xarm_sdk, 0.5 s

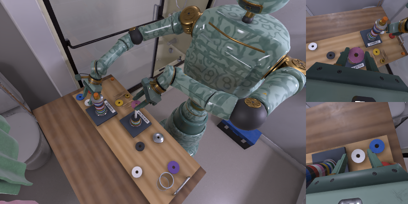R 616 -408 893, 53 0 -85, -1 -100 -1, 60. L 482 -128 1045, 59 -32 -74, -49 -87 -2, 46. Base. Camera 734 177 1597, -46 -38 -80, -74 67 11
right.set_servo_cartesian([615.6, -408.2, 892.8, -179.6, -32.1, -0.6])
right.set_gripper_position(461)
left.set_servo_cartesian([481.5, -128.4, 1045.1, -178.1, -42.2, -30.8])
left.set_gripper_position(356)
base.move(0.0, 0.0, 0.0)

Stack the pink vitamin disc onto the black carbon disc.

right.set_servo_cartesian([616.4, -406.2, 892.1, -179.8, -32.2, -0.5])
left.set_servo_cartesian([481.3, -128.1, 1044.6, -178.1, -42.2, -30.9])
left.set_gripper_position(292)
base.move(0.1, -0.1, 0.0)
